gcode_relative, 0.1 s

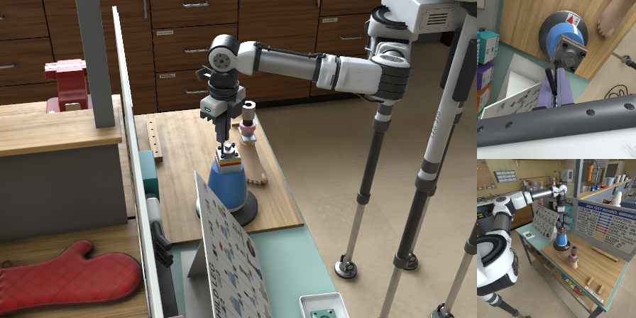R 756 205 1068, 0 -1 -100, -78 -62 1, 4. Base. Camera 988 1281 1865, -19 -76 -62, -97 23 3

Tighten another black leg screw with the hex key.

G91 G1 X0.0 Y0.0 Z0.0 A0.0 B-0.1 C11.3 S0.2
